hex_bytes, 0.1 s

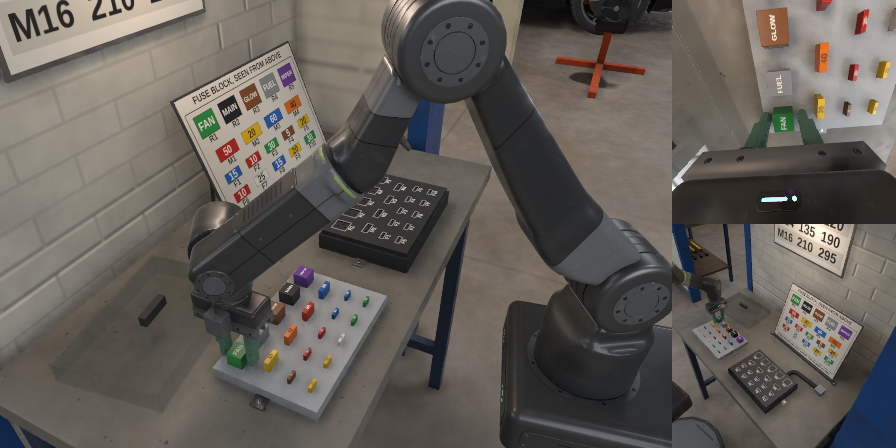R -155 633 555, 0 100 0, 90 0 -44, 40. Base. Camera 653, 0 58 82, 100 1 0

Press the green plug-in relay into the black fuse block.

800800800800800800FFF800800800
